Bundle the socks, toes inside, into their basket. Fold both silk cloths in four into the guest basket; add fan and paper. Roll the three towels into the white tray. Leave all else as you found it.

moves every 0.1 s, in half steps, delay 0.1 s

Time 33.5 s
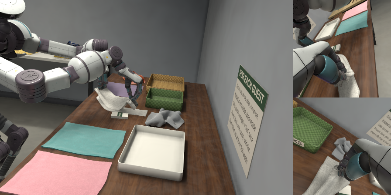C521 R496632603502600500598497479000t521549654i530564655m506561655e387603529 L445633641501600498459502591000t520453654i528435655m504441654e389614764

R509516511 L509516511
R507516510 L507518510
R507516510 L507516510
R506518511 L507516510
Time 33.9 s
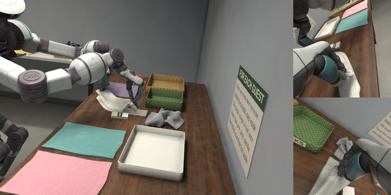C521 R497636605502600500598498479000t521549654i530564655m506561655e388604531 L447637643501600498459502591000t520453654i528435655m504441654e388615765

R507518510 L507518510
R506518508 L506520508
R505520506 L506520508
R505520506 L505520506
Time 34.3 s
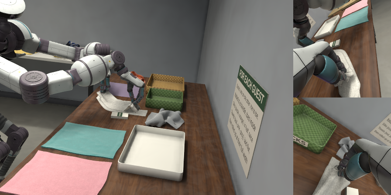C521 R499639607503600500598497479000t521549654i530564655m506561655e389606533 L448640645501600498459502591000t520453654i528435655m504441654e386616766

R504520505 L505520506
R504520505 L504520505
R504522505 L504520505
R504520505 L502520503
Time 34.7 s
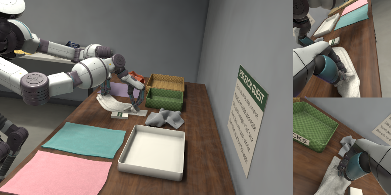C521 R499643608503600500598497479000t521549654i530564655m506561655e389609534 L449644646501600498459502591000t520453654i528435655m504441654e385618767

R502520503e501504502 L502520503
R501522502e500504500 L501520502e495502506
R501522502 L501522502
R501520502 L503518500
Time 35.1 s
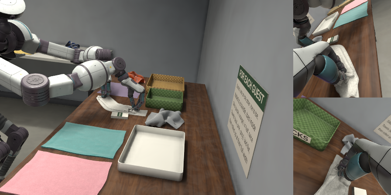C521 R500648608503600500598497479000t521549654i530564655m506561655e389610535 L449648647501600498459502591000t520453654i528435655m504441654e384618767

L500514500
L500506500
hold
R500502500
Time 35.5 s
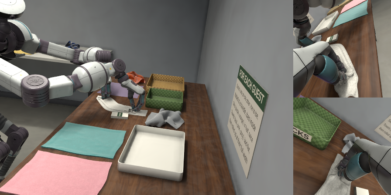C521 R500649608503600500598497479000t521549654i530564655m506561655e389611535 L449650647501600498459502591000t520453654i528435655m504441654e384619767

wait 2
Rt503528488i499483492m500493495 Lt504471488i500520492m502505497
R500504500t501507496i500503499m499509499 L500504500t502492495i501497499m500489500
R504504499t500481500i500520501m499527500 L500504503t501517499i502480500m500471501
R506504498t500471500i501530500m500532500 L499504506t501527500i502474500m500467501
R509500498t501467500i500529499m501528500 L498502507t501532501i502471498m502474500
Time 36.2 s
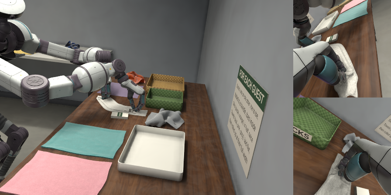C521 R500650608503600500598497479000t521549652i529569655m505570654e389611535 L449650647501600498459502591001t521452652i529431655m505430654e384619767

R507500500t501475499i500516499m501520499 L498502507t501525499i501476497m502483499
R507500500t501484498i500506499m501507499 L498502507t500517499i501483497m502490499
R506500498t500496500m500499501 L498500507t500510499i500492499m501493500
R508500497t499505501i500499501 L496500505t500499500i499500501m500496500
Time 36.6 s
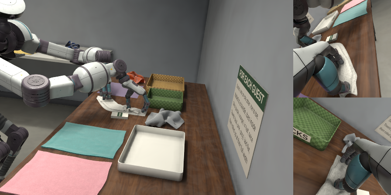C521 R501650608503600500598497479064t522514652i530596654m506600653e389611536 L449651648501600498459502591065t522486652i531399652m507402654e383619769

R508500497t500515500i500495500m500499500 L496500505t501480500i499511502m499505500
R507500500t501525498i500487499m500497499 L498500507t502466497i499519500m499510499
R507500500t502533494i500480496m500493498 L498500507t502464494i500521498m500513498
R507500500t501522496i500485497m500492499 L498500507t501475494i500516497m500511498
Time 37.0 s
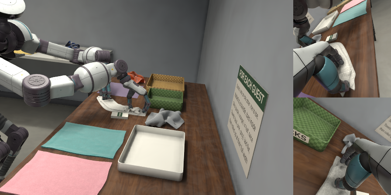C521 R503650608503600500598497479048t522526652i530591654m506597654e390610537 L448651650501600498459502591047t522473652i530406654m506404653e382619770

R506500498t500508499i500493499m500494500 L498500507t500491498i500509499m500508500
R506500498t499496502i500500501m500496500 L498500507t499504502i500501501
R507500500t499492503i500503502 L498500507t499509504i500497502m500502502
R507500500t499493502m500498500 L498500507t499509504m500502501
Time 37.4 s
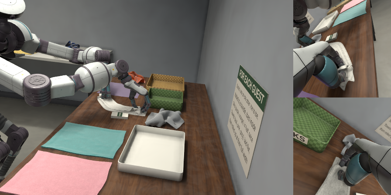C521 R504650607503600500598497479019t522544650i530578652m506588653e390610538 L447651651501600498459502591014t523453649i530420652m506416653e381619771

R507500500m500498501 L498500507t499507503
R508500497t500496501i500501501 L498502507i500499501
R506500498t500497501 L496500505t500503501
R504500499t500497501 L498500504i500499501m500501501
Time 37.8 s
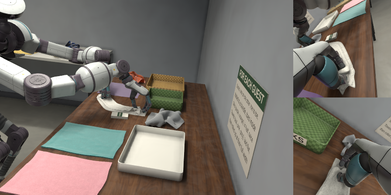C521 R506650607503600500598497479026t522537652i530580654m506586654e391610538 L447651652501600498459502591023t522461652i530417654m506417654e380618772

Lt500502501
Lt500502501
hold
Ri500501500 Lm500501500
R500502500 Li500501500
Rt500499500
hold
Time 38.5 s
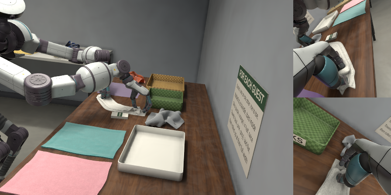C521 R506650607503600500598497479028t522535653i530581654m506586654e391610539 L447650653501600498459502591025t522463653i530417655m506418655e379618772

Lm500501500
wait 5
Rt500499500m500501500 L498502501t500501500
R502500499t500493501i500507501m499506501 Lt500508500i500494500m500494500
R503500500t500483501i500518501m499514501 L498500504t500519501i500484501m500483501
R504500499t500477500i500523500m500518500 Lt500525500i500478500m500482500
Rt500480500m500514500 L500500503t500522500i500481500m500480500
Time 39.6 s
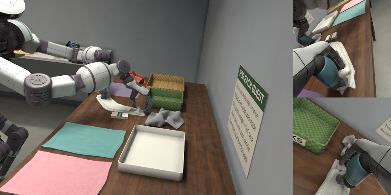C521 R507650607503600500598497479048t521525654i530592655m505595655e391610539 L446650653501600498459502591045t522474654i530408655m506409655e379618773

Rt500484499 L500502503t500512500i500486499m500485499
R502500499t500490499i500503500m500503500 Lt500504500i500494499m500488499
L498500504i500500499m499492499
R503500500 Li500503500m499496499
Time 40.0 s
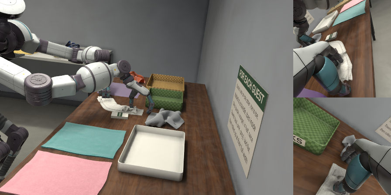C521 R507650607503600500598497479079t521506653i530605655m506606655e391610539 L446651654501600498459502591079t521490654i530391654m506390654e379618773

R503500500t500503501 L498500504m500499500
R504500499t500505501 Lm500505501
L500500503m500506501
hold
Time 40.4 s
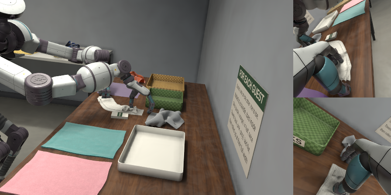C521 R508650607503600500598497479078t521508653i530606655m506606655e391610539 L446651654501600498459502591077t521490653i530394654m506390654e378618774

Rt500502500 Lm500503500
hold
Rt500501500 Lm501502500
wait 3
R500490500t500503500i500497500m500496500 L500494500t500498500i500504500m500504500
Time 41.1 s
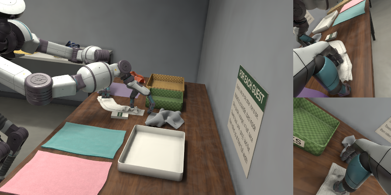C521 R508649607503600500598497479076t521510653i530606655m506606655e391610539 L446651655501600498459502591075t521490654i530394654m506395655e378618774

R500480500t500507500i500494500m500493500 L500486500t500494500i500507500m500507500
R500474500t500510500i500490500m500490500e506478498 L500482500t500491500i500510500m499510500
R499476498t500510500i500490500m500495500e503484498 L500484500t500489500i500511500m499511500
R497478490t500503500i500495500m500495500e498490491 L502490499t500490500i500505500m500505500
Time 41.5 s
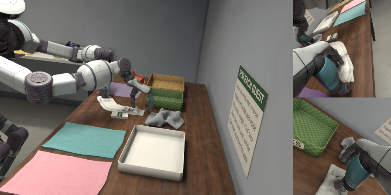C521 R508646607503600499598497479061t521517653i530598655m506598655e391608539 L446648655501600498459502591061t522484654i530402654m506403655e378617774

R494484482t500503500i500497500m500496500e496494485 L502496496t500497500i500505500m500505500
R492486476t500499500m500499500 L504500495t500497500i500503500
R492486476t500507499i500494499m500498499 L504500495t500501500i500501500m500501500
R492486476t500501500i500499500m500499500 L504498495t500492498i500505499m500503499
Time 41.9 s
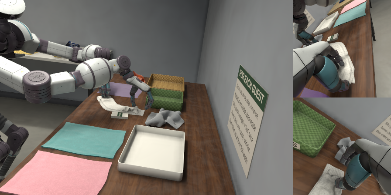C521 R506642602503600500598497479052t522521653i530593655m506595655e390606535 L447647654501600498459502591048t522477654i529409654m506409655e380617773

R492486476t500502500i500498500m500498500 L504500495t500499500i500501500m500501500
R493486478i500502500m500499500 L504500495t500496500i500502500
R493486478 L504500495t500491499i500505500m500503500
R492486476 L504498495t499500500i500499500m500499500
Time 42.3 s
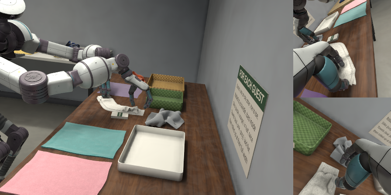C521 R505639598503600500598497479049t521523653i530592654m506593654e388605531 L447647653501600498459502591040t522472653i529412654m506411654e380617772

R492486476 L504498495t500502500m500499500
R492484476 L504498495
R493486478 L504500495
R493486478e491490482 L504500495
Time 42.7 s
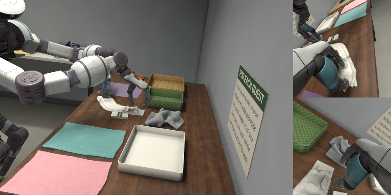C521 R503636593503600500598497479050t521523653i530593654m506593654e386605527 L448647652501600498459502591043t522473653i529410654m506410654e381617771

R493486478e490488480 L504500495t500501500
R492488476
R493492475 L502502499
R495494476
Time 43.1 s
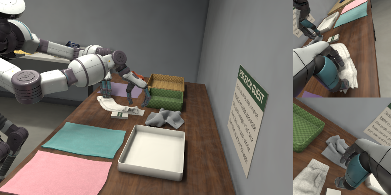C521 R501634588503600500598497479050t521523653i530593654m506593654e384603524 L449647651501600498459502591044t521474653i529410654m506410654e382618770

R495492476
R495492476 L499502498
R493492475 L499502498
R495492476
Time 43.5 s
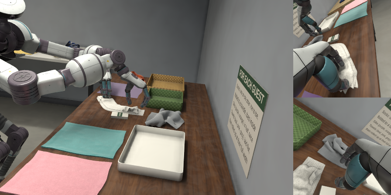C521 R500632583503600500598497479050t521523653i530593654m506593654e382603520 L449647651501600498459502591044t521474653i529410654m506410654e382618770

R495492476 L500502500
R495492476
R495494476 L500502500
R496496485 L500502500
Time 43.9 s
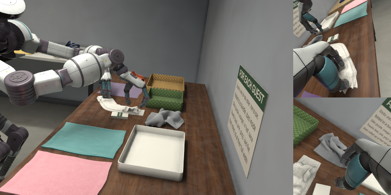C521 R499631578503600500598497479050t521523653i530593654m506593654e380602517 L449647651501600498459502591044t521474653i529410654m506410654e382618770

hold
hold
hold
L500504500
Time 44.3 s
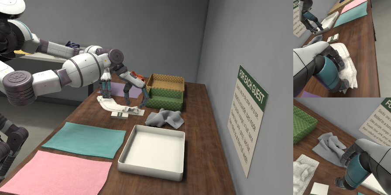C521 R499630578503600500598497479050t521523653i530593654m506593654e380602517 L449648651501600498459502591044t521474653i529410654m506410654e382618770

L500508500
L500512500
L500514500
L500514500
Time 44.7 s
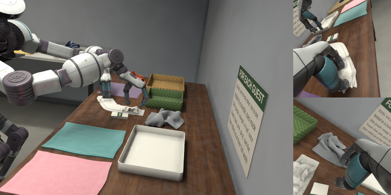C521 R499630578503600500598497479050t521523653i530593654m506593654e380602517 L449650651501600498459502591044t521474653i529410654m506410654e381619770

L500512500
hold
L500504500
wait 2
L502504499t500499500i501501500m500501500
L502504496t500496500i500504500m500505500
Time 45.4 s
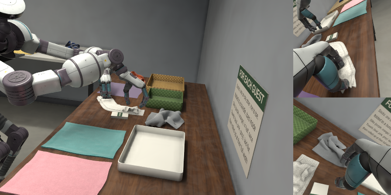C521 R499630578503600500598497479050t521523653i530593654m506593654e380602517 L449651651501600498459502591044t521474653i530410654m506410654e381619770

L504504495
L504504495t500496500i500504500m500504500
L504504495t500496500i500504500m500505500
L502504496i500504500
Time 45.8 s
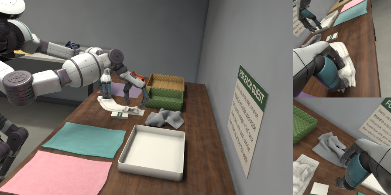C521 R499630578503600500598497479050t521523653i530593654m506593654e380602517 L449651650501600498459502591035t521470653i530415654m506416654e382620769

L502504496t500496500i500504500m500504500
L504504495t500496500i500504500m500504500
L502504493t500496500i500504500m500504500e505498496
L504504495t500496500i500504500m500504500e503496500
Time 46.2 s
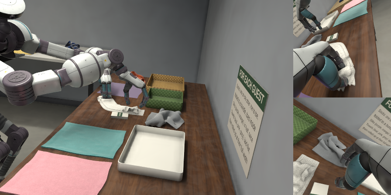C521 R499630578503600500598497479050t521523653i530593654m506593654e380602517 L450651648501600498459502591026t521467653i530420654m506421654e383620768

L502504496t500496500i500503500m500504500
L502504496t500496500i500504500m500504500
L504504495t500495500m500504500
L504504495t500495500i500503500m500504500
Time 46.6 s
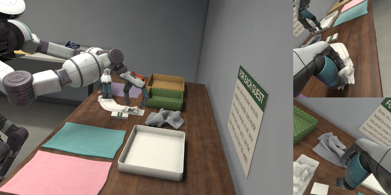C521 R499630578503600500598497479050t521523653i530593654m506593654e380602517 L450651647501600498459502591017t522463653i529424654m506425654e384619768

L504504495t500495500i500504500m500504500
L502504496t500495500m500504501
L502504496t500495500i500503501m500504501
Lt500495500i500504500m500505500
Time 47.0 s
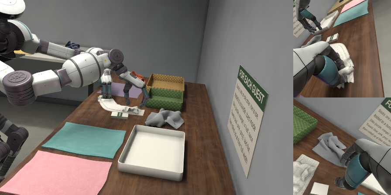C521 R499630578503600500598497479050t521523653i530593654m506593654e380602517 L450651647501600498459502591009t521458653i529428654m506429655e384620767

Lt500494500i500504500m500506500
Lt500494500i500505500m500506500
Lt500493499i500505500m500506500
Lt500497499i500506500m500503499
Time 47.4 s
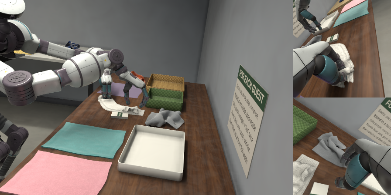C521 R499630578503600500598497479050t521523653i530593654m506593654e380602517 L451650646501600498459502591003t521456655i530431655m506435656e384620767

Li500508499m500501499
Lt501488497i500507498m500504498
Lt502475492i500513494m501508496
L498504501t504464486i499519490m501512494
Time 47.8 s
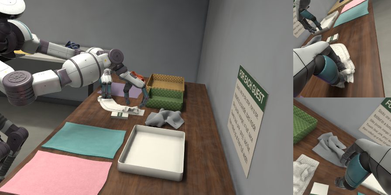C521 R499630578503600500598497479050t521523653i530593654m506593654e380602517 L451651646501600498459502591001t521457655i530435655m505435655e384620767

L502494499t504461484i499521489m501513494
L502480496501500502500
L506470491504500502500
L506466485507500502500
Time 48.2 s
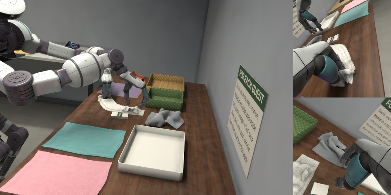C521 R499630578503600500598497479050t521523653i530593654m506593654e380602517 L451648646500600499459501591000t521454654i528433655m504436655e385619766

L509468478511500504500
L512470473512500506500
L514476469512500506500
L514478469512500506500
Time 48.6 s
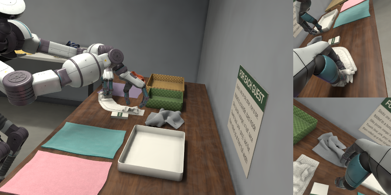C521 R499630578503600500598497479050t521523653i530593654m506593654e380602517 L453642642497600506459494591000t521454654i528433655m504436655e392616760

L510486480510500503500
hold
hold
hold
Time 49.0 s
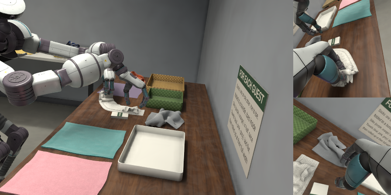C521 R499630578503600500598497479050t521523653i530593654m506593654e380602517 L454640638495599511459488590000t521454654i528433655m504437655e397613753

hold
hold
hold
L506496485506500505500
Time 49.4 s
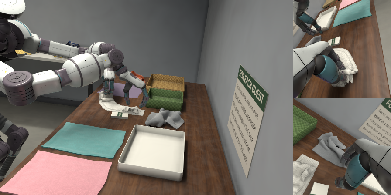C521 R499630578503600500598497479050t521523653i530593654m506593654e380602517 L454640639495599511459488590000t521454654i528433655m504437655e397613753

L514492472513500507500
L518490461518500507500
L518496461518500507500
L515502463516500508500e535476440
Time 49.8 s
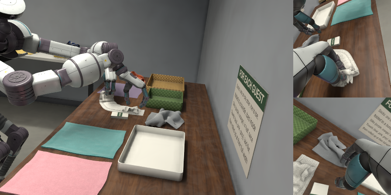C521 R499630578503600500598497479050t521523653i530593654m506593654e380602517 L457638634491598520460479589000t521454654i528433655m504437655e403611745

L514506466515500506500
L514510469514500505500
L512516473514500505500
L510522477511500504500
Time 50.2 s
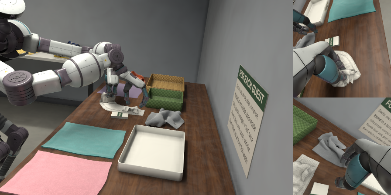C521 R499630578503600500598497479050t521523653i530593654m506593654e380602517 L459640627486595529461468586000t521454654i528433655m504437655e409607733

L508526481508500504500
L506528488506500501500
L505528494503500500500
L500518497
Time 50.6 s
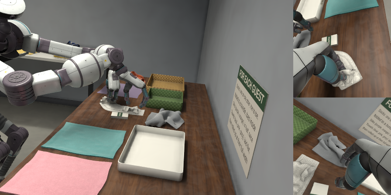C521 R499630578503600500598497479050t521523653i530593654m506593654e380602517 L461646624484592535462462584000t521454654i528434655m504437655e411608726

L499508498
hold
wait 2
L500498500t504468487i501519492m502509495
L500496500t502487494i502504497m502496498
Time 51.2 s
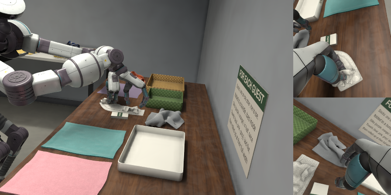C521 R499630578503600500598497479050t521523653i530593654m506593654e380602517 L461647624484592534462462584000t521454654i528434655m504437655e411608725

Lt501509499i502486500m501483501
Lt500517499i500483500m501477501
Lt500520500i500480500m500480500
Lt500513500i500489500m500490499
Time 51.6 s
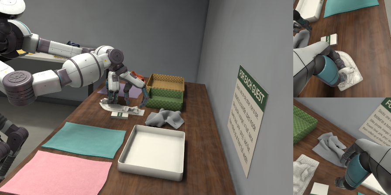C521 R499630578503600500598497479050t521523653i530593654m506593654e380602517 L461646624484592534462462584016t522459653i530423655m506423655e411608725

Lt500504500i500496500m500498499
Lt500499500
Li500501500
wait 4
L502486496t500504500i500496500m500496500
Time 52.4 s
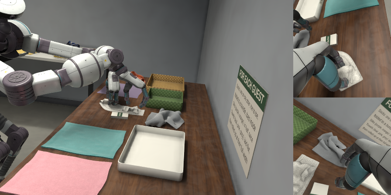C521 R499630578503600500598497479050t521523653i530593654m506593654e380602517 L461646624484592534462462584037t522470653i530413655m506413654e411608725

L502472493t500508500i500493500m500493500
L506462491t500511500i500490500m500490500
L504462495t500509500i500492500m500492500
L500460507495496496500i500495500
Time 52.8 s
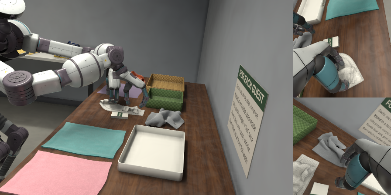C521 R499630578503600500598497479050t521523653i530593654m506593654e380602517 L462640622484593534462462584056t521480653i530404655m506404654e412605723

L494462522487490493500e487492545
L492464532483488491500m500499500e479498564
Re502492499 L490462533480488490500
L490462530481488492500
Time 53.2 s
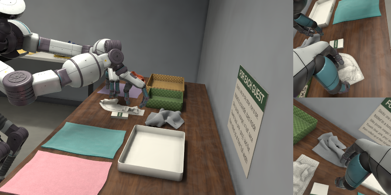C521 R499630578503600500598497479050t521523653i530593654m506593654e380602517 L461633626487596525455472585060t521482653i530402655m506402654e410604731

L492464532483488491500
L490476536487490493500
L488488544491490494500
L488494547493492498500
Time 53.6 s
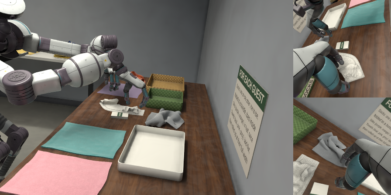C521 R499630578503600500598497479050t521523653i530593654m506593654e380601516 L458627634492599513446485583060t521483653i530402655m506402654e404606745

L490494546494492495500
L488494544494492495500
L487494545495492496500
L488492544493492498500
